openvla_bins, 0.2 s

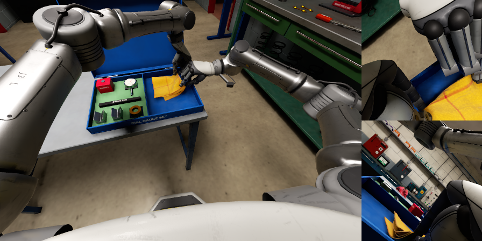R 8 -164 613, -69 42 59, -71 -25 -66, 0, tips 16 37 134, 18 53 135, 7 49 67, -12 47 60. L -22 -234 671, -42 62 66, -87 -7 -48, 0, tips 18 -46 133, 17 -61 135, 7 -48 68, -11 -47 60. Base. Head -8 54. Camera 1271, 0 -59 -81

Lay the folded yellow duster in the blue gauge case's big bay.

130 127 127 123 111 141 0 128 128 128 128 128 128 128 128 128 128 128 128 128 128 127 127 123 131 0 128 128 128 128 128 128 128 128 128 128 128 128 128 128 128 128 128
